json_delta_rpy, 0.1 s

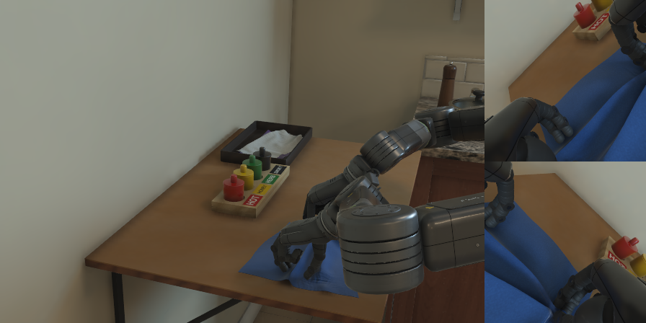R 465 -63 915, 4 1 -100, 98 19 4, 0, tips 16 41 123, 23 55 125, 6 55 125, -10 41 65, -22 39 59. L 464 110 917, 10 -2 -99, -97 21 -10, 31, tips 16 -26 124, 23 -73 125, 6 -72 125, -10 -40 65, -21 -39 59. Base. Camera 180 1085 1531, 36 -86 -36, -92 -39 1

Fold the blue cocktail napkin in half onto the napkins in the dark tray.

{"right": {"position": {"x": 0.4, "y": 0.3, "z": -0.2}, "grip": 0.01}, "left": {"position": {"x": 1.2, "y": 0.5, "z": -0.2}, "grip": 0.01, "thumb": {"thumb_x": 0.0, "thumb_y": -3.9, "thumb_z": -1.4}, "index": {"index_x": -0.4, "index_y": 3.0, "index_z": -0.2}, "middle": {"middle_x": 0.0, "middle_y": 2.5, "middle_z": -0.6}, "ring": {"ring_x": 0.0, "ring_y": 0.0, "ring_z": -1.3}, "little": {"little_x": 0.3, "little_y": 0.5, "little_z": -1.9}}}
